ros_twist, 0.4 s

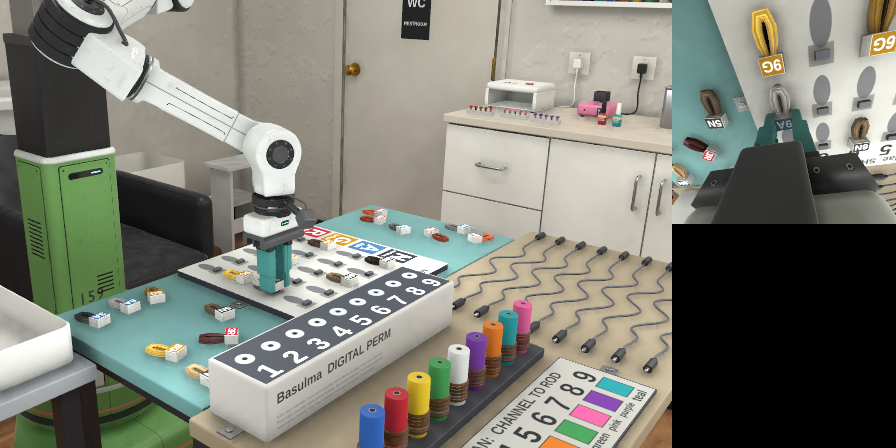R 732 -108 33, 0 0 -100, 0 100 0, 24. Base. Camera 1502 -888 494, -60 73 -31, 77 64 2

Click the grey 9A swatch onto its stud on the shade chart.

twist: {linear: {x: 0.000, y: 0.000, z: -0.006}, angular: {x: 0.00, y: 0.00, z: 0.00}}
gripper: {position: 0.000}
cmd_vel: {linear: {x: 0.000, y: 0.000}, angular: {z: 0.000}}
